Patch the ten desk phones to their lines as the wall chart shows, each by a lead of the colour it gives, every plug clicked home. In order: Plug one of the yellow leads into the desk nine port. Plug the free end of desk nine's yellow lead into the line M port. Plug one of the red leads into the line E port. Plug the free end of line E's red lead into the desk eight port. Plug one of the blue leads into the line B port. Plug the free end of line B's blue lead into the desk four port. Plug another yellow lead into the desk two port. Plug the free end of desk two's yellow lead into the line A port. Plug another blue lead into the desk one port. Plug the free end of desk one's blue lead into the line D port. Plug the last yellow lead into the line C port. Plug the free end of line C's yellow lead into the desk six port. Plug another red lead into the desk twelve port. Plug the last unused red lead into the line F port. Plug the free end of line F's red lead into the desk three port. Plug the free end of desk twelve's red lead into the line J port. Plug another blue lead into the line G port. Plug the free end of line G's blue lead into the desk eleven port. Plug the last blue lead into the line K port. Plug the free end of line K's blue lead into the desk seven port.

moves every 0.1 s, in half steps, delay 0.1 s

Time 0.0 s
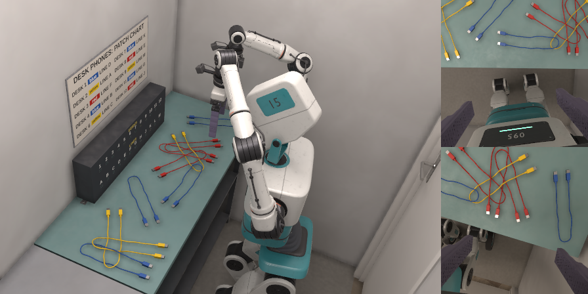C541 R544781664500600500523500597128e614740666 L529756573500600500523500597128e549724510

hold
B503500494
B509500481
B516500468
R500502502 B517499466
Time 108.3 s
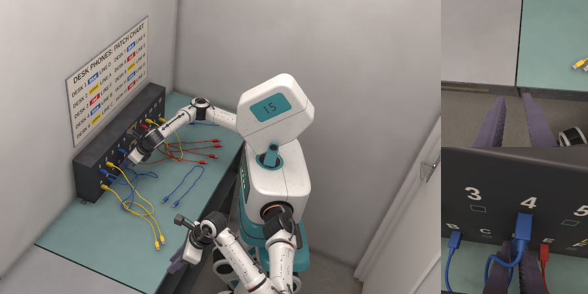C541 R438851606448583522538499593013e515801653 L500814461460591507517500599028e578789415

hold
hold
R500498500
R511482496
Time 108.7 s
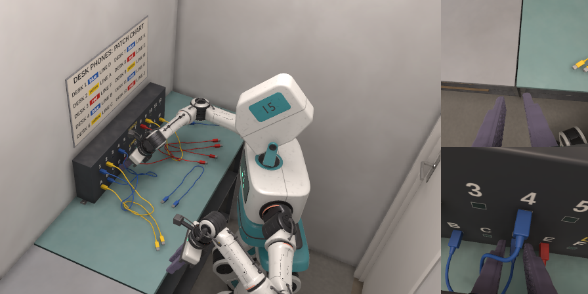C541 R438851606446581522537500593028e515802654 L499814461460591507517500599028e578789415

R525462488
R540440483
R550424481
R555410478
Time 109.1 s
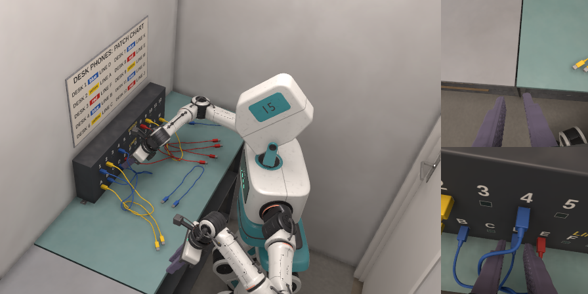C541 R445841603446581522537500593028e515797654 L499814461460591507517500599028e578789415

R554408471500498500500e497444493
R544430459500480498500e504442501
R533462445500460498500e507466505
R525498431500444498500e508498512
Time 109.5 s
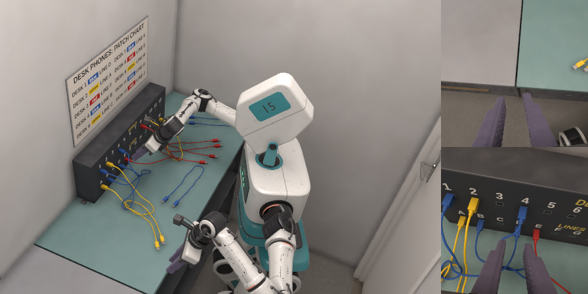C541 R455824595444581516527500596028e516788654 L499815461460591507517500599028e578789415

R525522421500436500500e510516520
R529532418498434500500e507534516
R531532418498432498500
R531532418500432498500
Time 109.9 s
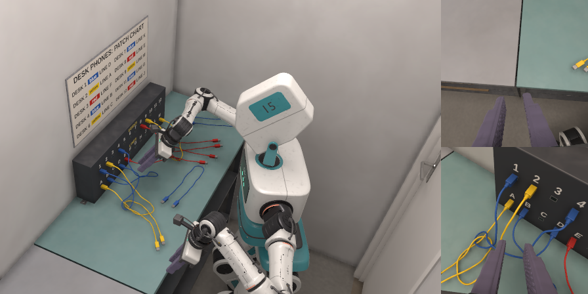C541 R461829578443582488479500598028e517793657 L499814461460591507517500599028e578788415

R533534419500432500500
R535534419498432500500
R535532421498432500500
R537532423500432500500
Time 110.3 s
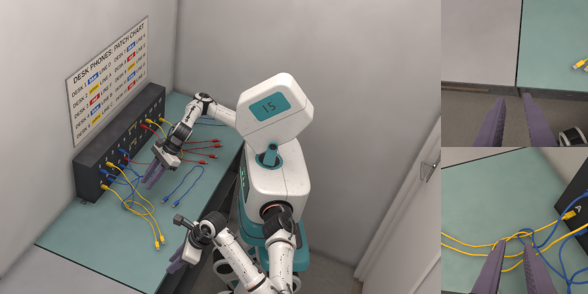C541 R468836560457582462433500574028e517799656 L499814461460591507517500599028e578788415

R539532424500434500500
R539532424498434500500
R538532426500432500500
R540532428500432500500
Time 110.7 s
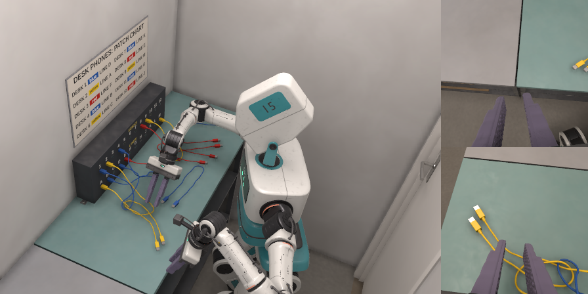C541 R477843543482582446405500532028e512805648 L499814461460591507517500599028e578788415

R539532430500434500500e475518438
R534528439500442502500
R527522452500452502500
R521516465500464500500
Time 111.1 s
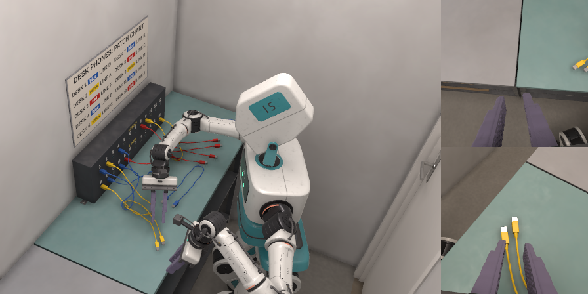C541 R485850529508582443401500486028e507809634 L499815461460591507517500599028e578788415

R515510476500476500500
R508506489
R502502498500498502500
hold
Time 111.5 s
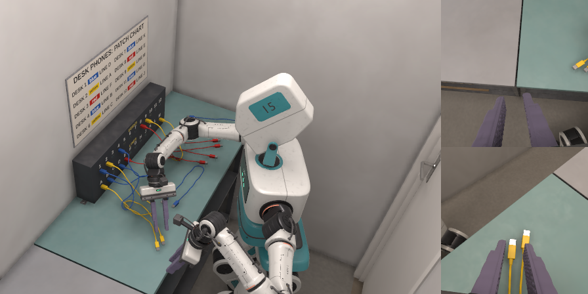C541 R487852525517582445404500471028e506810629 L499814461460591507517500599028e578788415

R498500500500500500500
hold
R500500500
R502502500500500500494
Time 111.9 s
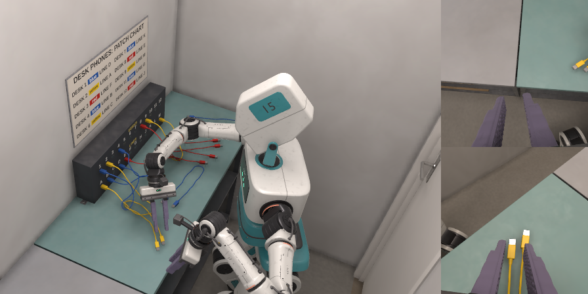C541 R487852525517582445404500471028e506810629 L499814461460591507517500599028e578788415

R503518496500498500500
R505536493500494500500
R505542493
R503540496500498500500
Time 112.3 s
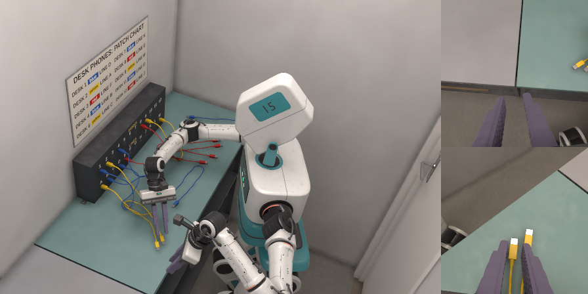C541 R488857524519582446405500468022e506812628 L499814461460591507517500599028e578789415

R500532498500498500500
R500520500
R500510500
hold
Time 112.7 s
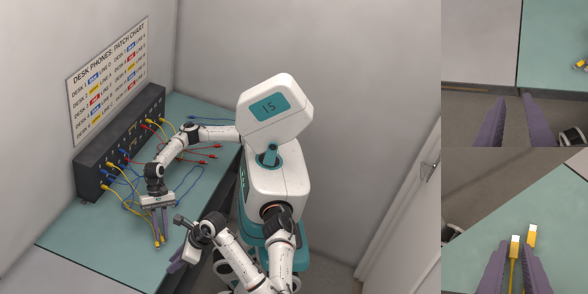C541 R488863523519582446406500467022e507816628 L499814461460591507517500599028e578788415

hold
R500504500500500500478
hold
hold
hold
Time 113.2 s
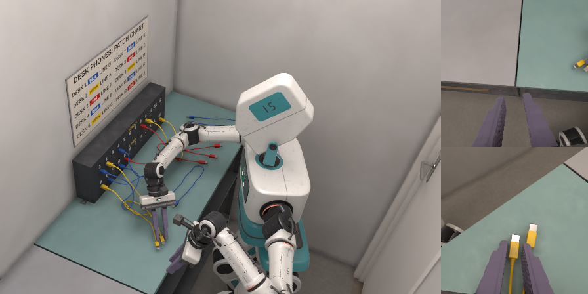C541 R488863523519582445406500467022e507816628 L499814462460591507517500599028e578788415

hold
hold
hold
hold
R502478502
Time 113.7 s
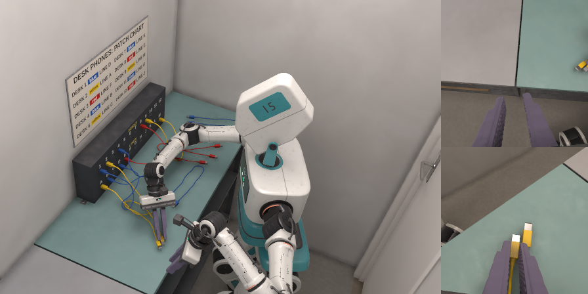C541 R488863523519582445406500467013e507816628 L499814461460591507517500599028e578789415

R499454506500506498500e495472507
R485440517500524500500e498462530
R469440535500544500500
R458450549500558500500
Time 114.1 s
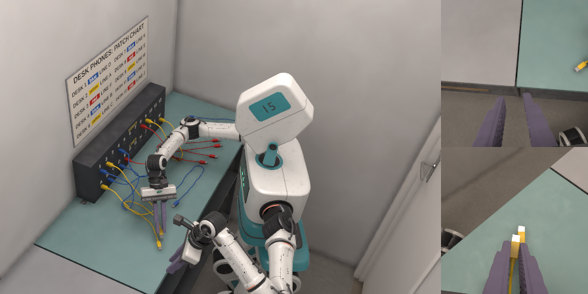C541 R485852527509582443401500485013e507809634 L499814461460591507517500599028e578788415

R455460559500566498500
R452464560500570498500
R452466562500572500500
R453466565500572500500
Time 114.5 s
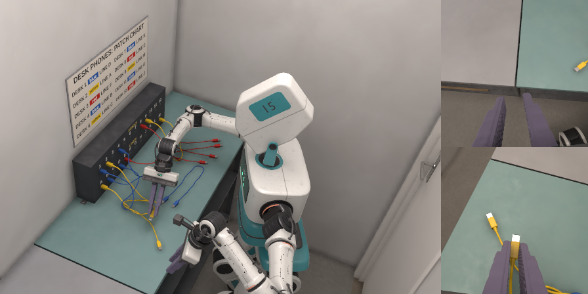C541 R476844539483582445405500530013e510805645 L499814462460591507517500599028e578788415

R453466565500570498500
R453466567500570498500e504462511
R455466569500572500500
R459466570500572500500
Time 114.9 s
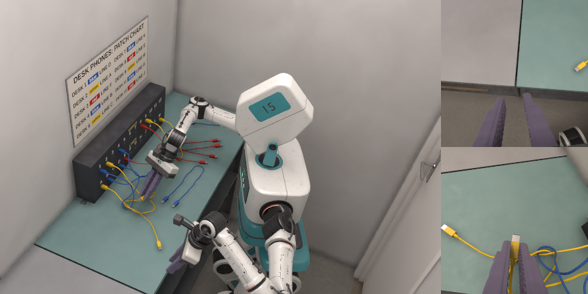C541 R464836556455582465439501579013e513796651 L499815461460591507517500599028e578789415

R459466570502572498500
R459466570502572498500
R461466570500572500500
R465466571500570500500 L500500500
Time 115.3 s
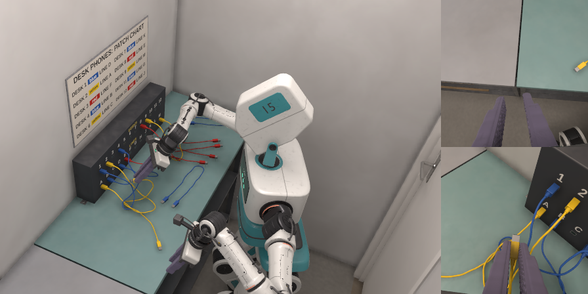C541 R457829569444582490483501598013e512791648 L499814461460591507517500599028e578789415

R465472571502568500500
R466500561502560500500e490486476
R466534551500548500500
R456570539500526502500
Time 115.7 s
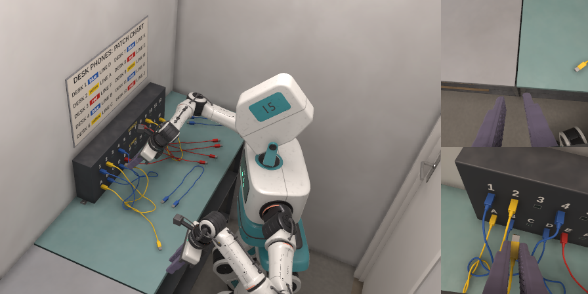C541 R448828585447582519534501594013e509788641 L499814461460591507517500599028e578788415

R446592531
R451586532
R466568532500498500500
R483550523e506518513
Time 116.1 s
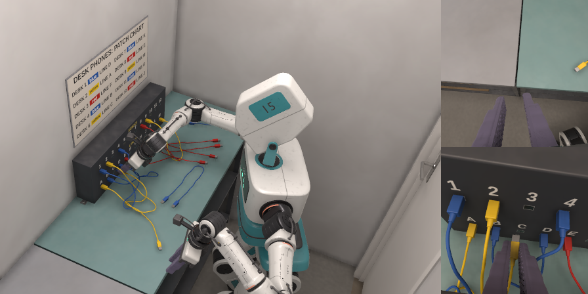C541 R439844591447582521538500593013e509795643 L499814461460591507517500599028e578788415

R495536513e507510516
R501520504
R502506502
hold
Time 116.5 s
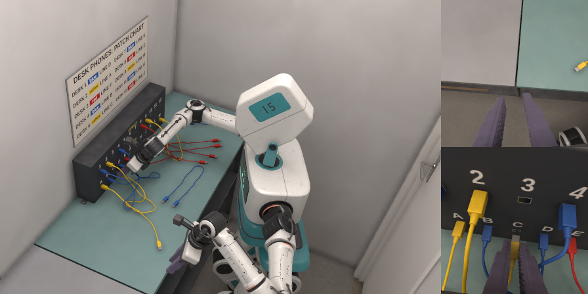C541 R438851594447582521537500593013e510799645 L499814461460591507517500599028e578789415

hold
hold
R496500499
R494500501
R491500502
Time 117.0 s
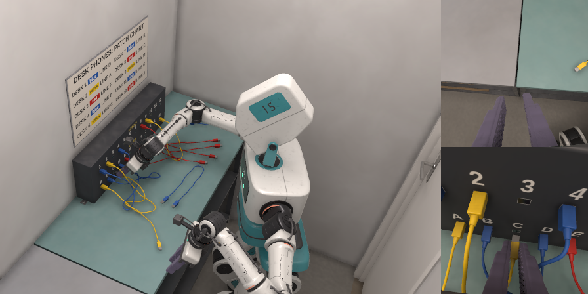C541 R437850594447582521537500593013e510799645 L499814461460591507517500599028e578789415

R491500504
R489500504
R489500504
R489500504
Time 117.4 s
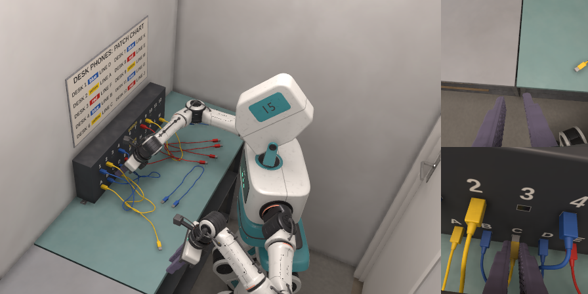C541 R435851595447582521537500593013e510799645 L499814461460591507517500599028e578789415

R487500506
R484500507
R485500505
R482500507
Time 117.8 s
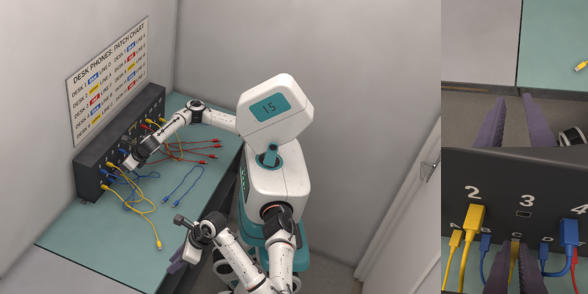C541 R434850595448583521537500593013e510799644 L500814461460591507517500599028e578789415

R480500509
R476500510
R476500510
R482500509
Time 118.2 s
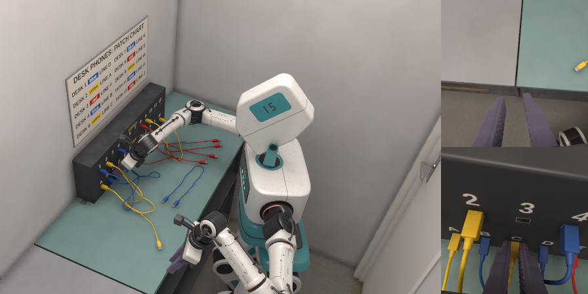C541 R433850596449584521537500593013e510799644 L500814461460591507517500599028e578789415

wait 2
R491500504501500506510
R500500502501500506515
R500500500
hold
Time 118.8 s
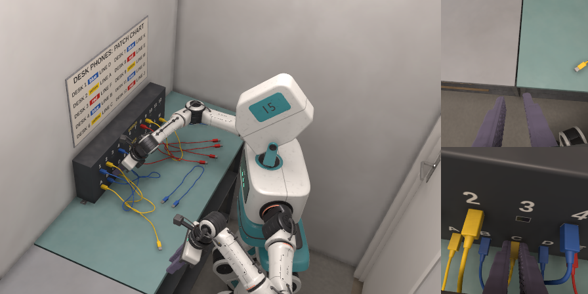C541 R433851596447582521537500593013e510799644 L499814461460591507517500599028e578789415

hold
R502498500
R513482496
R526460491
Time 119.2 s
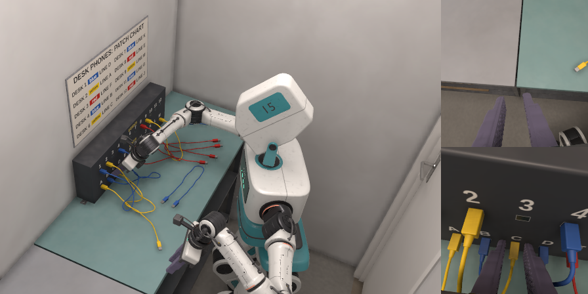C541 R433850596447582521537500593028e510798645 L499814461460591507517500599028e578789415

R539438485
R548424480e502458502
R555412478
R555412476500498498500
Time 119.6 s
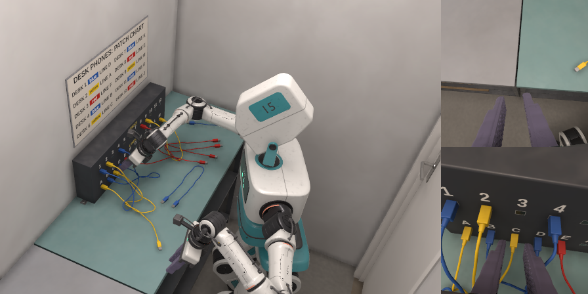C541 R442835592446582521537501593028e510790645 L499814461460591507517500599028e578788415

R544438461500480498500
R533468445500458498500
R529500432500444498500
R530524426500436500500e510514522
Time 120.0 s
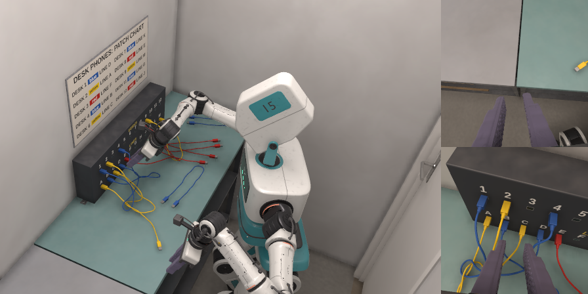C541 R451824582443582509516500599028e511788646 L499814461460591507517500599028e578788415

R533534423500434500500
R533532421500432500500
R535532421498432500500
R537534423498432500500
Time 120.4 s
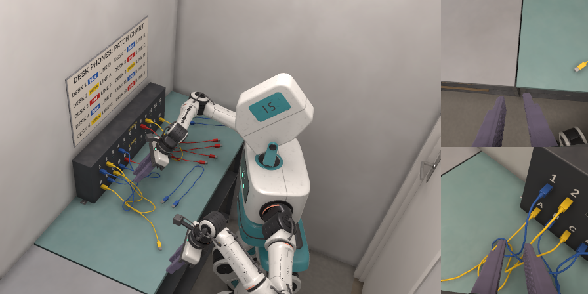C541 R458831565446582481466500594028e512793650 L499814461460591507517500599028e578789415

R536532425500434500500
R538532426500434500500
R541532424500432500500
R540532426498432500500e490520478
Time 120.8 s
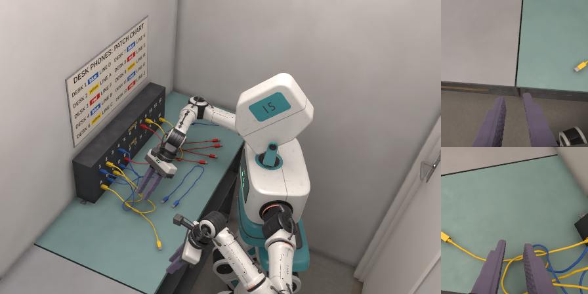C541 R467838548463582457424500565028e511799647 L499814461460591507517500599028e578789415

R542532428498432500500
R541532430500432500500
R543532431500434500500
R543532435500434502500
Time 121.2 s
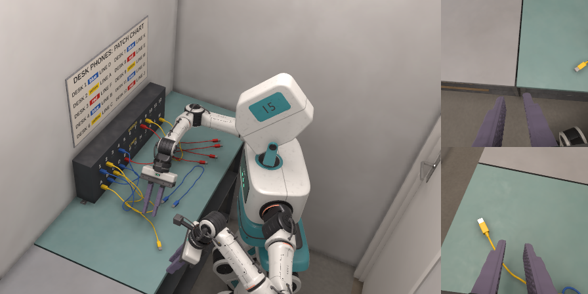C541 R476845532490582444402501519028e508805638 L499814461460591507517500599028e578789415

R537528444500442502500
R531524453500452500500
R523516466500464500500
R514510478498476502500
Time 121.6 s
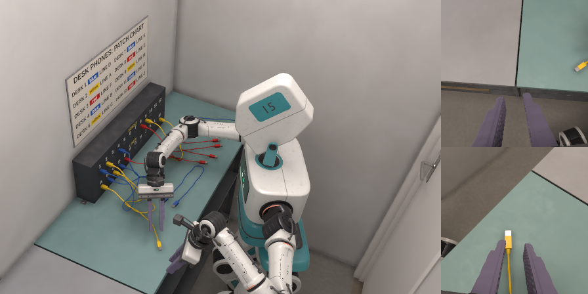C541 R483851522511582444402501482028e505808627 L499814461460591507517500599028e578789415

R506506491
R502502498500498500500
hold
hold
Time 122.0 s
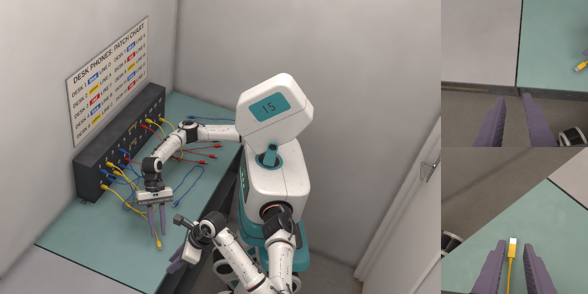C541 R485852519517582445404500471028e505809623 L499814461460591507517500599028e578789415

R501518494
R504536491
R505544493500498500500
R503542496e504516499
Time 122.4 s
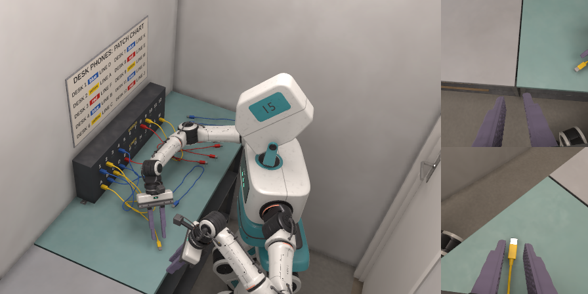C541 R486857517517582445404500470028e505813622 L499814461460591507517500599028e578789415

R500532498e504508503
R500520498
hold
R500502500
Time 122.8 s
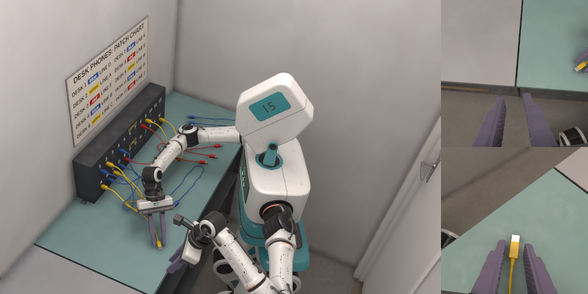C541 R486863517518582445405500470028e506814622 L499814461460591507517500599028e578788415

R500500500500500500472
hold
hold
hold
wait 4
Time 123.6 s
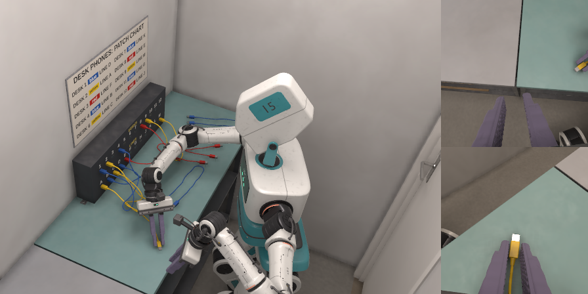C541 R486863517518582445405500470013e506814622 L499814461460591507517500599028e578788415

hold
hold
R500476502
R499450508500506500500
R490440535500522500500
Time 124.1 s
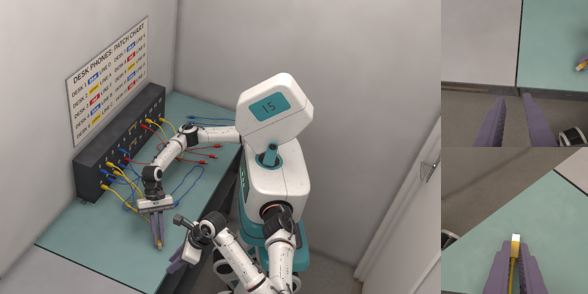C541 R486858518516582445404500472013e505812623 L499814461460591507517500599028e578788415

R478442563500542500500
R469448588500558500500
R467456604500566500500
R465462612500570498500e540466601
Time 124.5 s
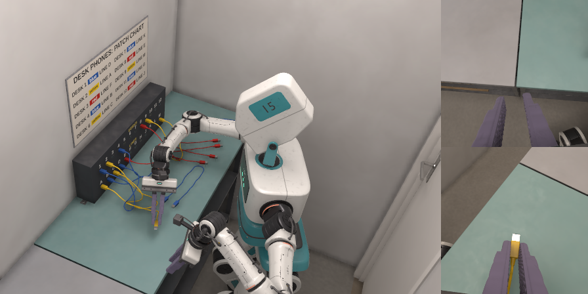C541 R481848533496582443400499506013e508807637 L499814461460591507517500599028e578788415

R465462613500572498500e543464587
R467464614500572498500e543468573
R466464616500572498500e543472563
R466462618500572498500e540472550
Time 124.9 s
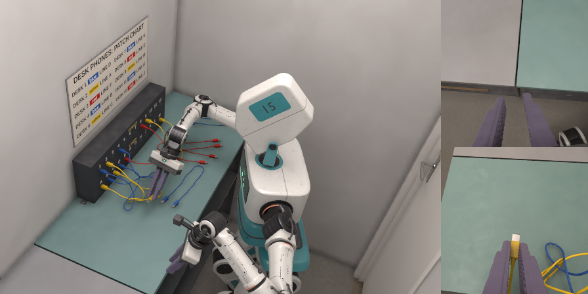C541 R472838561464581455422500563013e520799661 L499814461460591507517500599028e578789415

R466462618500572498500e535472541
R468462620500572498500
R469462622502572500500
R471464623502572500500
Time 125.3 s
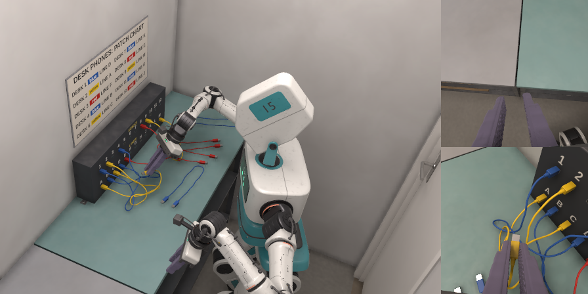C541 R466829588445581479466501594013e528794669 L499814461460591507517500599028e578788415

R473468623500574498500
R473484623500574498500
R474502619502570498500e507488505
R467514600502556500500
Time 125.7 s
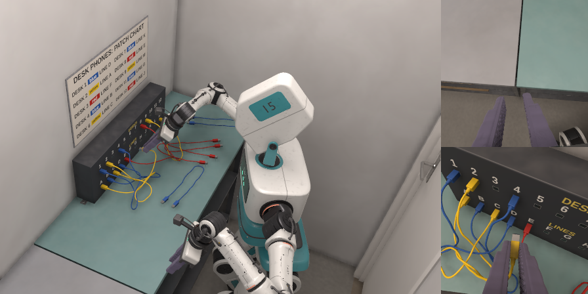C541 R460826614443582510520501598013e531791672 L499814461460591507517500599028e578788415

R458514576502538500500
R459512547502518500500
R465508524500506500500
R480504509
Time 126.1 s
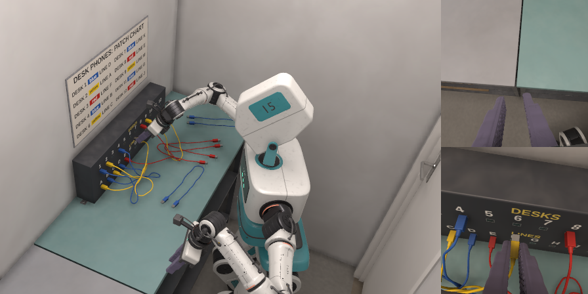C541 R452828626446582521537501593013e530792671 L499814461460591507517500599028e578788415

R494500501
hold
hold
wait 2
R496500499
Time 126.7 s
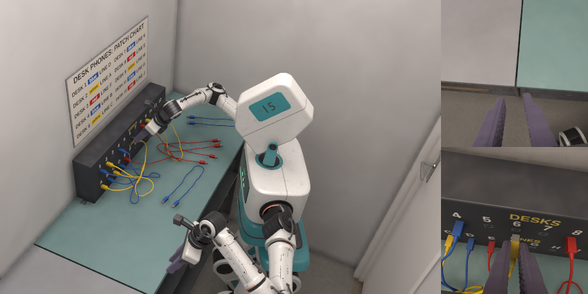C541 R451828626446582521537501593013e530792671 L499814461460591507517500599028e578788415

R494500501
R491502502
R489500504
R489500504
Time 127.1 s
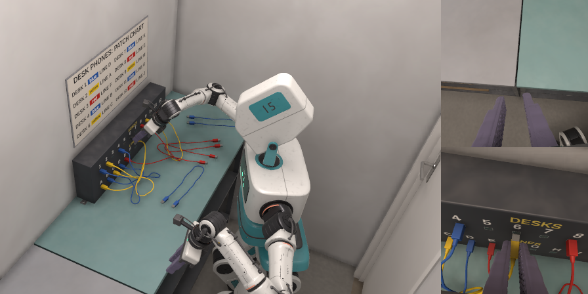C541 R449829626446582521537501593013e529792671 L499814461460591507517500599028e578788415

R489500504
R489500504
R487500506
R485500505
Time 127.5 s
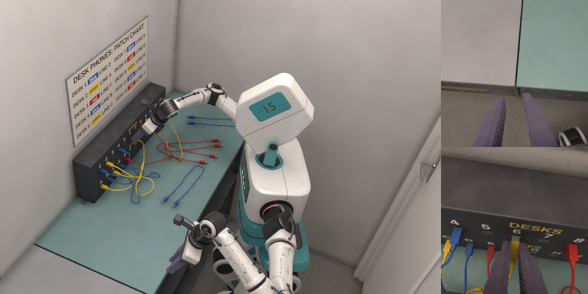C541 R447829627447582521537501593013e529792670 L499814461460591507517500599028e578788415

R485500505
R482500507502500502500
R480500509
R476500510
